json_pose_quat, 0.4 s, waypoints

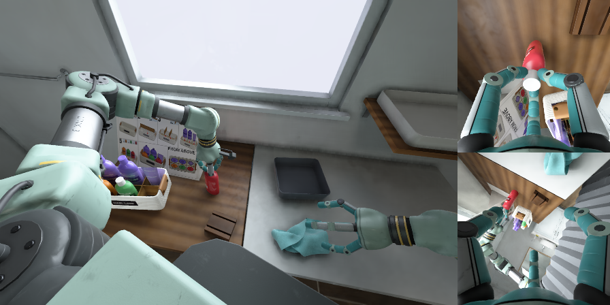R 408 -67 214, -6 78 -62, -99 -12 -5, 105, tips 0 -60 147, 52 30 147, -52 30 146. L 462 337 140, -1 0 -100, -78 -63 1, 20, tips 0 15 146, 17 -10 146, -17 -10 146. Base. Head 30 46. Camera 97 41 722, 60 35 -72, 50 -86 0
{"right": {"position": [0.408, -0.067, 0.214], "rotation": [0.304, -0.682, 0.589, 0.310], "gripper": 0.105, "thumb": [0.000, -0.060, 0.147], "index": [0.052, 0.030, 0.147], "middle": [-0.052, 0.030, 0.146]}, "left": {"position": [0.462, 0.337, 0.140], "rotation": [0.002, 0.902, -0.432, -0.004], "gripper": 0.020, "thumb": [0.000, 0.015, 0.146], "index": [0.017, -0.010, 0.146], "middle": [-0.017, -0.010, 0.146]}, "base": [0.000, 0.000, 0.000], "head": [0.526, 0.799]}

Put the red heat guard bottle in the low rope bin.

{"right": {"position": [0.407, -0.067, 0.215], "thumb": [0.000, -0.061, 0.147], "index": [0.052, 0.031, 0.146], "middle": [-0.052, 0.031, 0.146]}, "left": {"position": [0.463, 0.337, 0.186], "rotation": [-0.001, 0.900, -0.435, -0.002], "gripper": 0.005, "thumb": [0.000, -0.003, 0.136], "index": [-0.009, 0.004, 0.129], "middle": [0.008, 0.004, 0.130]}, "base": [0.000, 0.000, -0.001]}
